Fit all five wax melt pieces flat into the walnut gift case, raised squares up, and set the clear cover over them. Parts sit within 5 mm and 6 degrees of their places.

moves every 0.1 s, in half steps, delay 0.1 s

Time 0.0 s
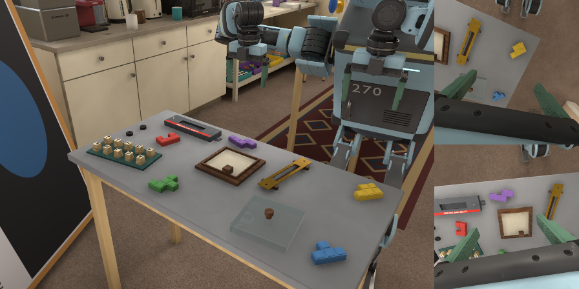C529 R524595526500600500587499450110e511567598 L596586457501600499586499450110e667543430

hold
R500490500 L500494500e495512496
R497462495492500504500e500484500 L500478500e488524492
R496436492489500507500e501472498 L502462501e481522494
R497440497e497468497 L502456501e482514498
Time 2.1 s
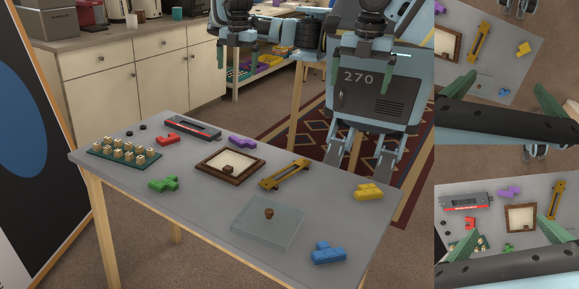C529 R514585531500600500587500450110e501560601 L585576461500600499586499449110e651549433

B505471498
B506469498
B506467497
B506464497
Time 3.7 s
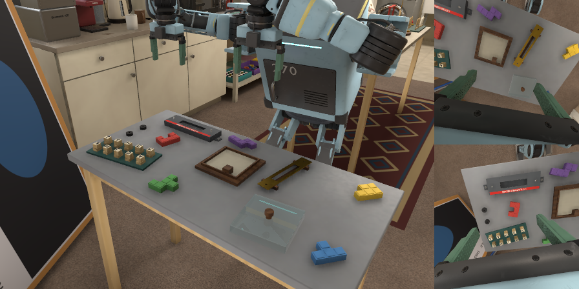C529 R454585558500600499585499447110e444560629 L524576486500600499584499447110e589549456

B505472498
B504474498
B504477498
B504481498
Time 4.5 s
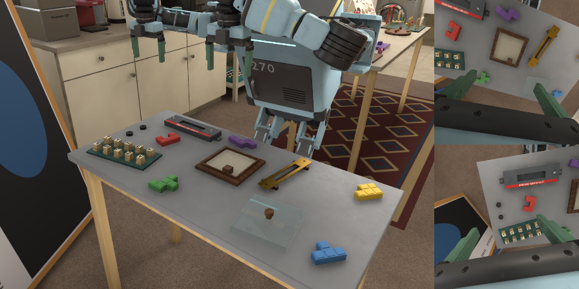C529 R438585566500600499584499446110e429560637 L507576493500600499584499446110e572549462

hold
hold
hold
hold
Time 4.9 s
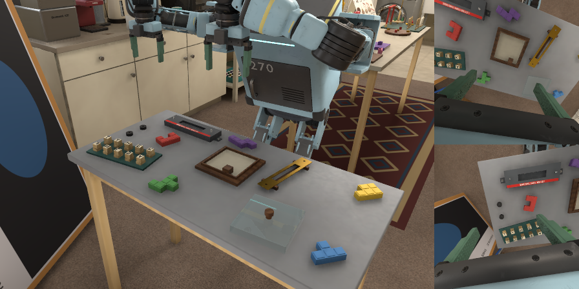C529 R438585565500600500584499446110e428560636 L507576493500600499584499446110e571549462

hold
hold
hold
R504512493500492500480 L516494495e519484494
R509528486500482500500 L535486489e542468487
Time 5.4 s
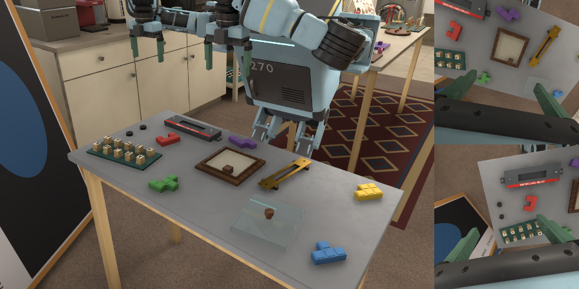C529 R438586565500600499585499447110e428560636 L507576493500600499584499446110e573548462

R516550478500468500500 L562474479e574450480
R521568469500458500500 L583466471e601436481
R526586460502448501500 L597460467502500501500e621424490
R528598453502438501500 L604460467e625436497
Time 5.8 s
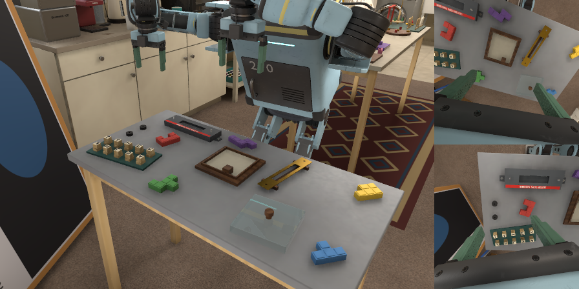C529 R441595561501600500594499465090e427561634 L519572489500600499584499446110e586539459

R532602449500434500500 L599462468e608468498
R532606449498434499500 L590464469e592492497
R531604451498436499500 L567474476e564502498
R530600453498438499500 L543484485e540502501
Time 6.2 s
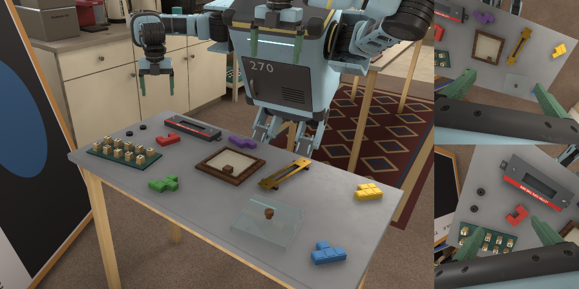C529 R448620549500600501598500518090e423568620 L542563481500600500584500446110e613531458

R525588458499444502500 L521492494
R520574465499452502500
R515552473500466500500
R511534485498480499500
